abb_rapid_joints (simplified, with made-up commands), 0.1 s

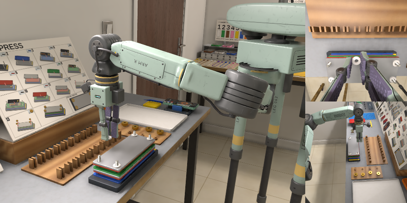R joints -36 104 77 98 73 100 -5, 703 -133 959, -1 0 -100, -88 -48 1, 18. Torso joints 618. Base. Camera 1034 572 1306, -54 -78 -31, -83 56 3
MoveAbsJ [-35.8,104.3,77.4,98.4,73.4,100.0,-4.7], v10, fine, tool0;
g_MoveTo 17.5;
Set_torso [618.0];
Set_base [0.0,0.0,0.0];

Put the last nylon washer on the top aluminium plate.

MoveAbsJ [-37.5,103.6,78.5,92.4,75.8,100.6,3.4], v400, fine, tool0;
g_MoveTo 11.8;
Set_base [0.1,0.0,0.0];
